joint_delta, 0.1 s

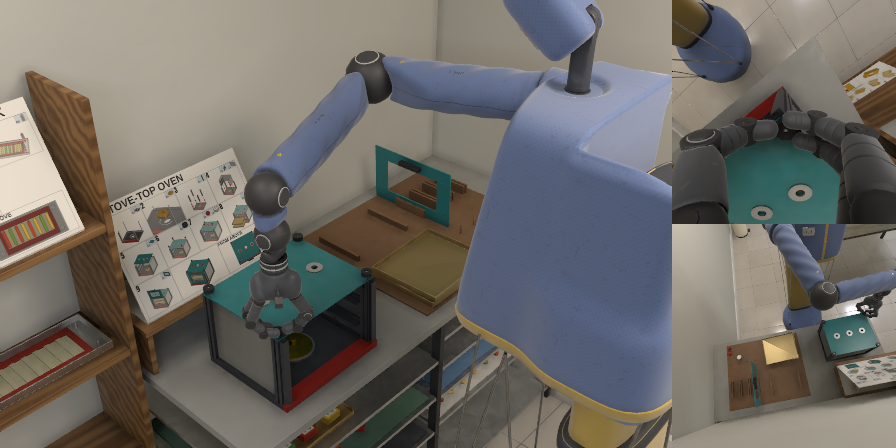R joints 88 -9 -104 97 -77 -4 147, 537 299 226, 0 0 -100, 66 75 0, 11, tips 0 -19 159, 15 8 156, -15 22 162. Torso joints 907. Base. Camera -581 1253 1440, 59 -60 -54, -72 -69 -2

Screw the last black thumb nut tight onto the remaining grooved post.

R499502500499500500501489t500506497i500504502m500488494 B500500500
